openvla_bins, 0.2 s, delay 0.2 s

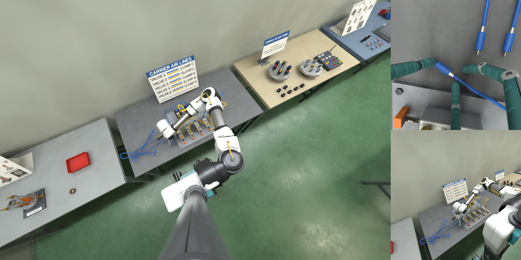R -213 89 1171, 1 39 92, -14 -91 39, 43, tips 0 -45 199, 16 9 200, -17 9 200. Base. Head -28 69. Camera 1138, 0 -36 -93

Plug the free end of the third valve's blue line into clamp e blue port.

128 128 128 128 128 128 41 128 127 128 123 126 127 132 125 127 128 128 128 128 128
